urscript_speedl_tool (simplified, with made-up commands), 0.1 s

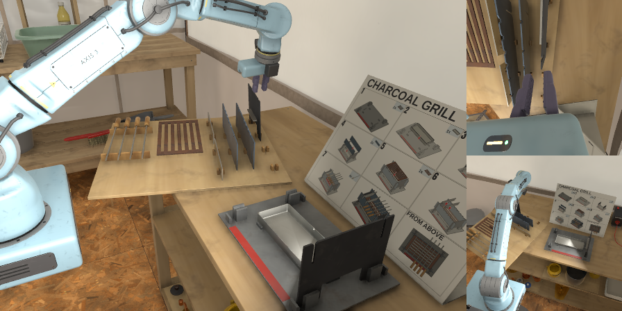R 86 327 1032, -7 96 29, 92 -5 40, 18. Base. Camera 510, 0 47 88, 100 -1 0

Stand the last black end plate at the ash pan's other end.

speedl(in_tool([0.193, 0.039, 0.075, -0.20, 0.05, 0.53]), a=5)
rq_move(191)
set_base([0.000, 0.000, 0.00])
